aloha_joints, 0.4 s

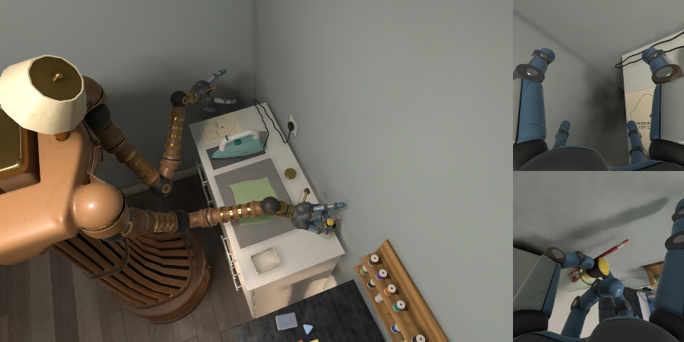R joints -44 25 58 93 141 38 -81, 882 -353 109, 82 -45 -35, -42 -89 15, 29, tips 0 -25 171, 147 0 157, -1 24 183, 26 0 114. L joints -59 26 91 137 -11 -74 69, 639 482 231, 75 43 -50, 50 -87 0, 195, tips 0 110 179, 110 0 179, 0 -110 179, -110 0 179. Torso joints 416. Camera 369 -846 1586, 18 50 -85, 94 -35 -1
[-1.031, 0.457, 1.584, 2.384, -0.199, -1.300, 1.208, 1.00, 0.000, 0.110, 0.179, 0.110, 0.000, 0.179, 0.000, -0.110, 0.179, -0.110, 0.000, 0.179, -0.773, 0.430, 1.007, 1.625, 2.455, 0.661, -1.412, 0.15, 0.000, -0.025, 0.171, 0.147, 0.000, 0.157, -0.001, 0.024, 0.183, 0.026, 0.000, 0.114, 0.416]

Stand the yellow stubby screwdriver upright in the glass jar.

[-1.031, 0.457, 1.584, 2.384, -0.199, -1.300, 1.208, 1.00, 0.000, 0.110, 0.179, 0.110, 0.000, 0.179, 0.000, -0.110, 0.179, -0.110, 0.000, 0.179, -0.777, 0.427, 1.008, 1.623, 2.451, 0.660, -1.405, 0.14, 0.000, -0.028, 0.171, 0.147, 0.000, 0.157, -0.001, 0.019, 0.181, 0.026, 0.000, 0.114, 0.416]
